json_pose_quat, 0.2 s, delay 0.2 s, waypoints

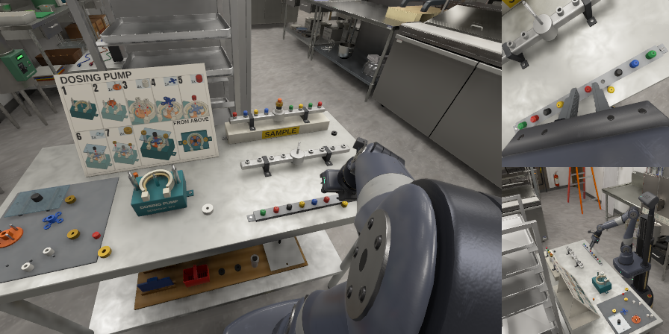R 364 -180 73, 49 -11 -87, -23 -97 -1, 28. Base. Camera 20 134 543, 71 -17 -69, -23 -97 0
{"arm": {"position": [0.364, -0.180, 0.073], "rotation": [0.025, 0.959, -0.114, 0.258], "gripper": 0.028}, "base": [0.000, 0.000, 0.000]}

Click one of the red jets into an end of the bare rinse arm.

{"arm": {"position": [0.372, -0.183, 0.034]}}
